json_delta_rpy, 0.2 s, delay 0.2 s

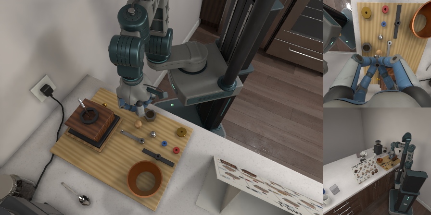R 365 278 1078, 0 0 -100, 100 8 0, 13, tips 0 -16 156, 16 0 158, 0 16 157, -15 0 158. Base. Camera 377 648 1699, -13 -49 -87, -97 24 1

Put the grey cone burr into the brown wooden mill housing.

{"arm": {"position": {"x": 28.8, "y": -7.1, "z": 21.4}, "grip": 0.00}}
